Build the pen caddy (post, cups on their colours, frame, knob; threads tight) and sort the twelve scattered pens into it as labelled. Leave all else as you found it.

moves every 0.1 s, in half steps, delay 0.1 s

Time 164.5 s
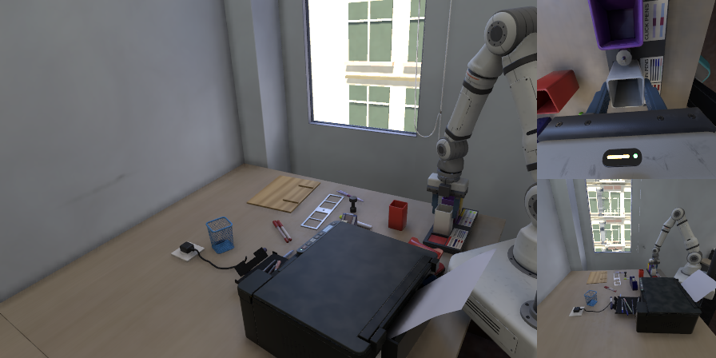C527 R624684525500600500581500441050e635541488

R500500504500500500513
hold
hold
hold
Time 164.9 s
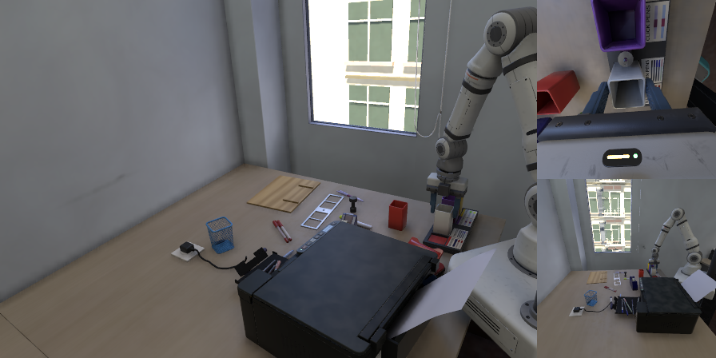C527 R624684526500600500581500441062e635541488

hold
hold
R500480500
R500460498
R498444498500500500503
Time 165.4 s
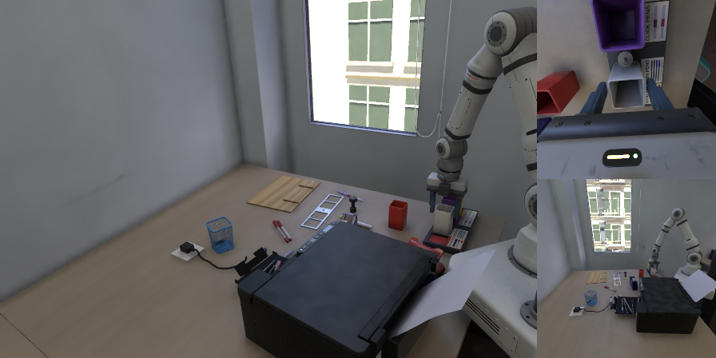C527 R624683526500600500581500441063e635540487

R494440502
R469438516
R440442529
R412456543
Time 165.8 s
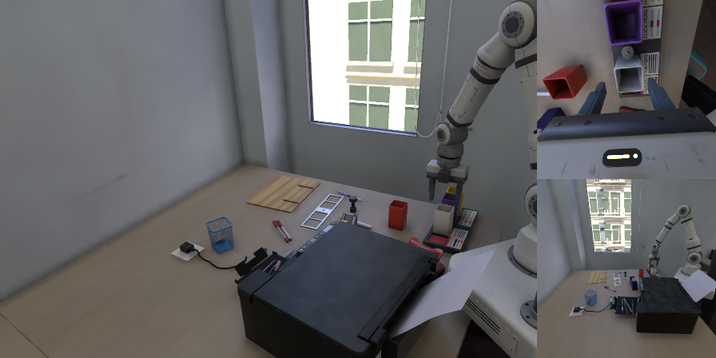C527 R622671527500600500581500441066e637535477

R399474552
R393492554
R397508552
R422532539
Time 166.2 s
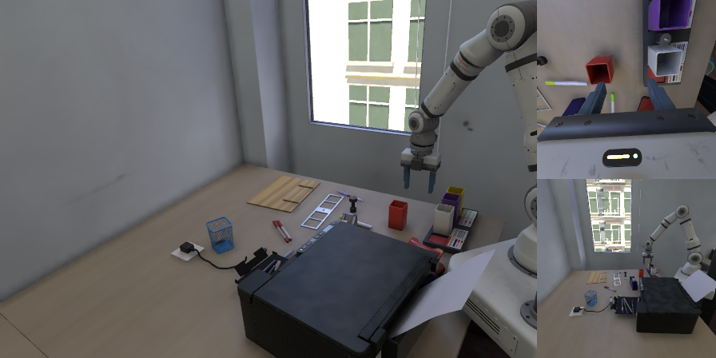C527 R602665537500600500581499441066e629538480

R453550523
R481550511
R494538502
R500520500502500500500
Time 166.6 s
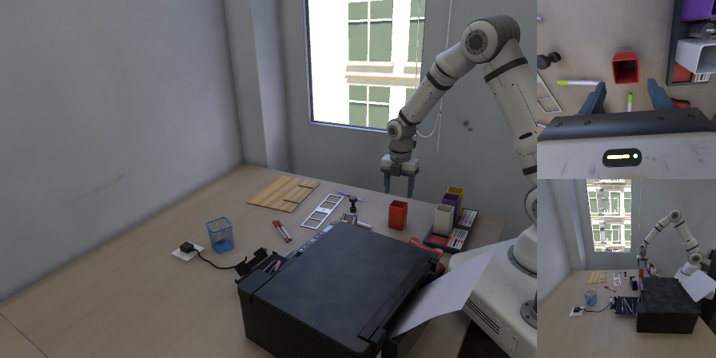C527 R591673542501600499581499441066e621544489

hold
hold
hold
R506514506500498502500
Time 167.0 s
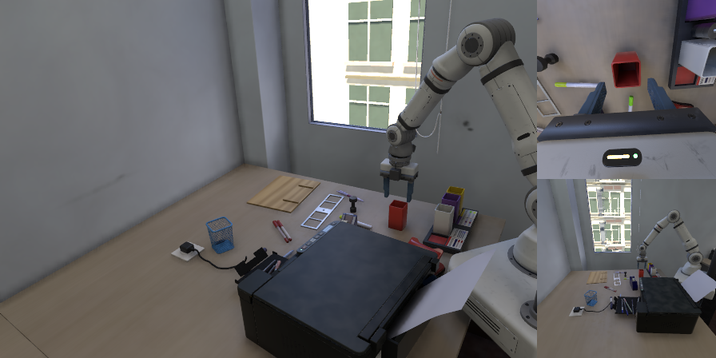C527 R591676542501600500581500441066e620546490

R511530509
R510544507
R504546504
R500540500
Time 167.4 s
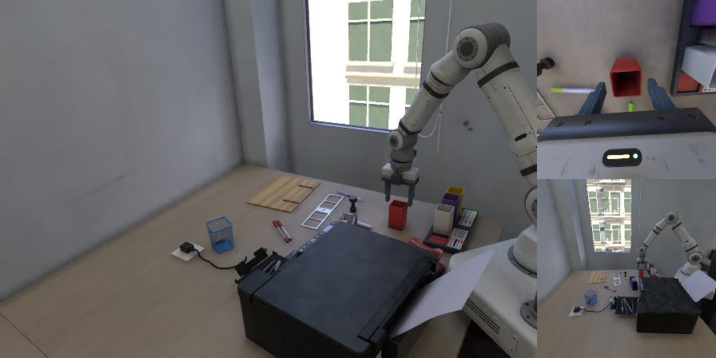C527 R593682544500600500581500442066e619548493

R500530500
R500514500
hold
hold
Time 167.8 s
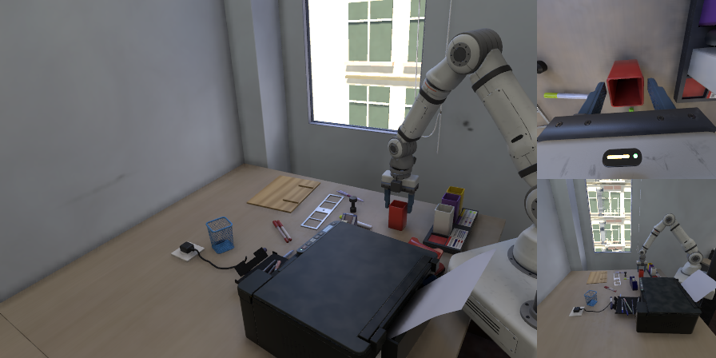C527 R592687544500600500581500442066e617552497

R500500500500500500481
hold
hold
hold
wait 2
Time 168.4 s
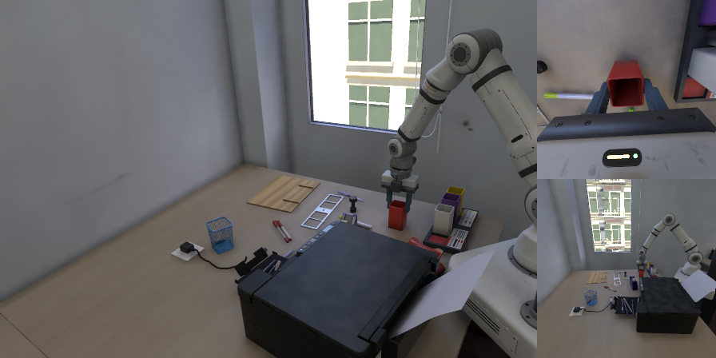C527 R592687544500600500581500442050e617552497

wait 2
R500478500
R500454500
R504428496
R508416492
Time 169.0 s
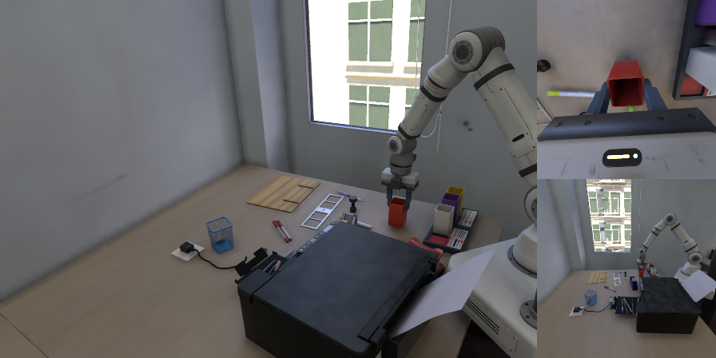C527 R592683544500600500581500442050e619549495

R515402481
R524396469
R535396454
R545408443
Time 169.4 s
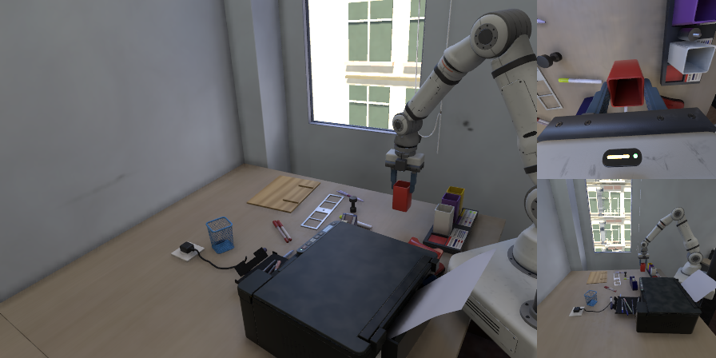C527 R596662539500600501581501442050e629537477

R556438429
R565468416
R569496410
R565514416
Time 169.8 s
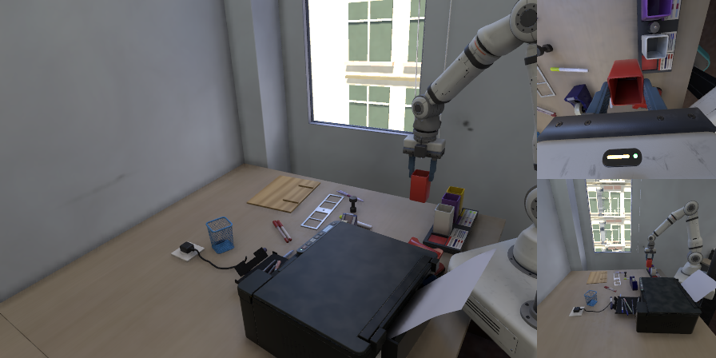C527 R606651527499600501581501442049e637531463

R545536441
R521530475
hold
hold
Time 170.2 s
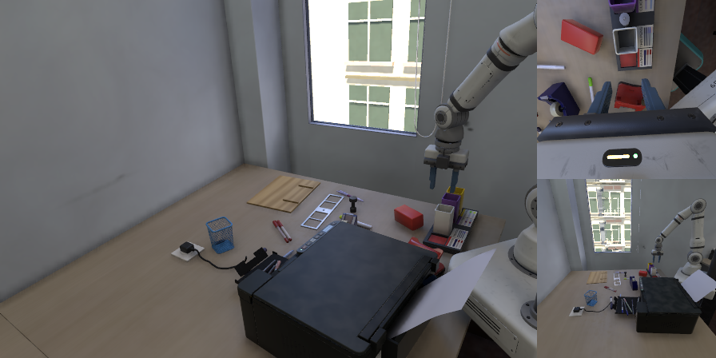C527 R615656514499600500581501442047e642529456

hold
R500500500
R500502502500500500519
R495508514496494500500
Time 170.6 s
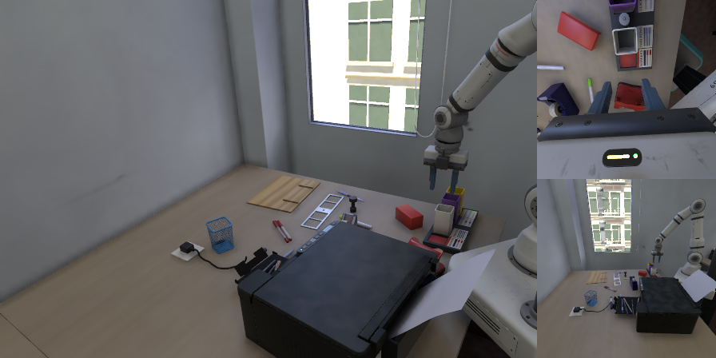C527 R615656514500600500581500442047e641529456

R486516535490488503500
R475530561478478503500
R469540580470466504500
R463548592460456504500
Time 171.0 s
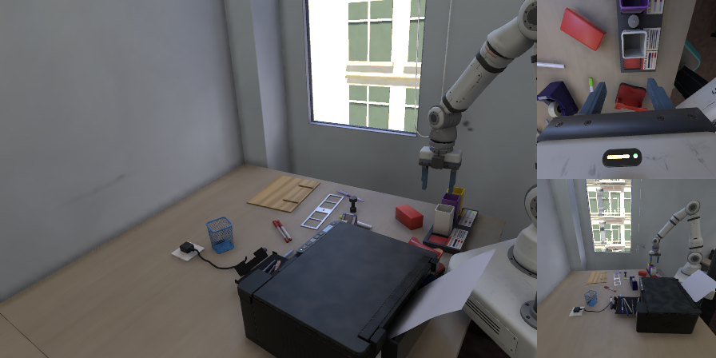C527 R613659521499600493586498449066e638531467

R461548596456448505500
R463548594454446507500
R465544590454448507500
R469540586458452506500
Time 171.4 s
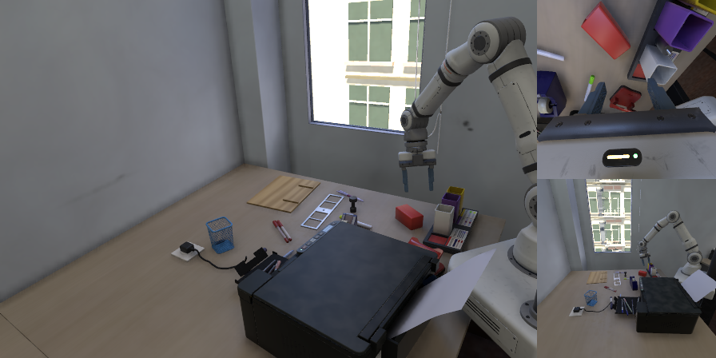C527 R605668540503593464598490483066e627549498

R471540582462454504500
R474542576466460504500
R476548567468464504500
R488558543474470503500
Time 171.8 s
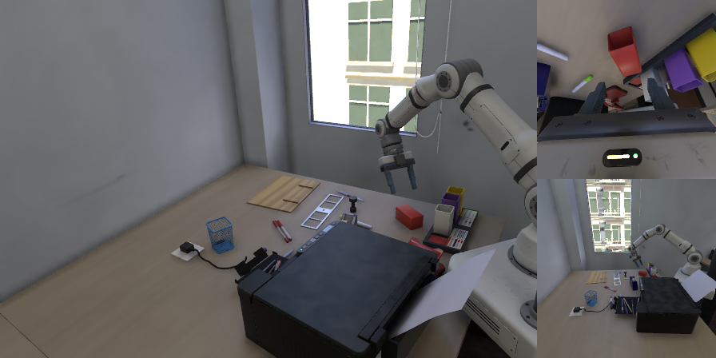C527 R599678558516578440598495520066e616583523

R497564514480476503500
R505552490490486503500
R507536480
R505516484
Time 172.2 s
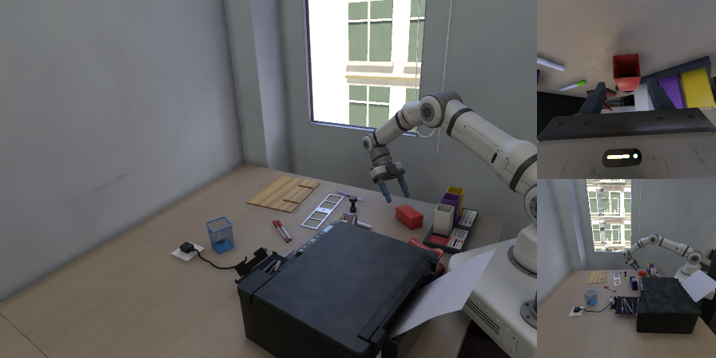C527 R598689561524571433594500534066e613596528

hold
R500500500
hold
hold
R504510496498502498500
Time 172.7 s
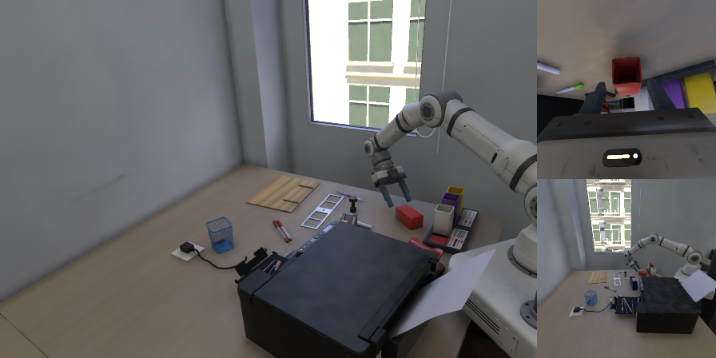C527 R599691559524571434594500534066e613595527

R508520492498504498500
R509526485
R507522482
R507522478
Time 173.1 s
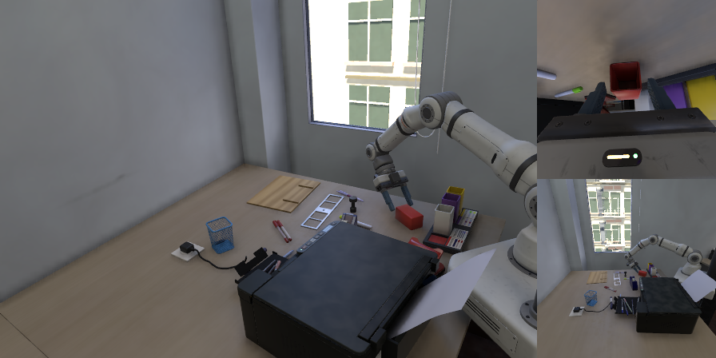C527 R600695557523570433595500532066e613596528

R507522478
R507520482
R505514486
R504508492
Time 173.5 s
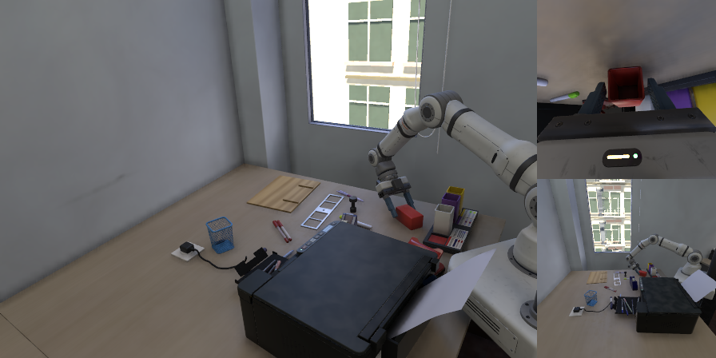C527 R602699553523570433595500532066e613596528

hold
hold
R500500500500500500481
hold
hold
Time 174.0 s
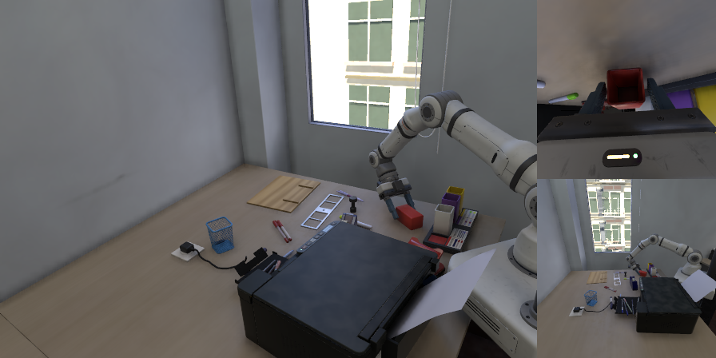C527 R602700552523570433595500532060e613595528

hold
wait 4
R500478498
R500458498502502500500
R500446500508508496500
